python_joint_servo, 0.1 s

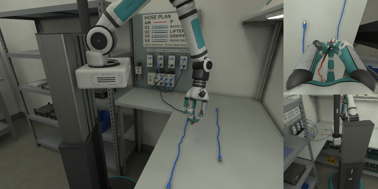R joints 0 42 116 -33 38 -86, 469 -80 147, -18 -34 -92, -44 87 -23, 11, tips 0 -13 147, 12 -4 146, 7 11 146, -7 12 147, -13 -5 147. Torso joints 895. Base. Camera 224 -713 530, 1 93 -37, 100 -2 -2
arm.servo_j([-0.007, 0.726, 2.030, -0.574, 0.660, -1.496])
arm.gripper.move(0.011)
arm.move_thumb(0.000, -0.013, 0.147)
arm.move_index(0.012, -0.004, 0.146)
arm.move_middle(0.007, 0.011, 0.146)
arm.move_ring(-0.007, 0.012, 0.147)
arm.move_little(-0.013, -0.005, 0.147)
torso.move(0.895)
base.move(0.000, 0.000, 0.000)

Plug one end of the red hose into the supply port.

arm.servo_j([0.006, 0.629, 2.082, -0.491, 0.618, -1.452])
arm.gripper.move(0.008)
arm.move_middle(0.007, 0.010, 0.146)
arm.move_ring(-0.009, 0.006, 0.145)
arm.move_little(-0.008, -0.002, 0.144)
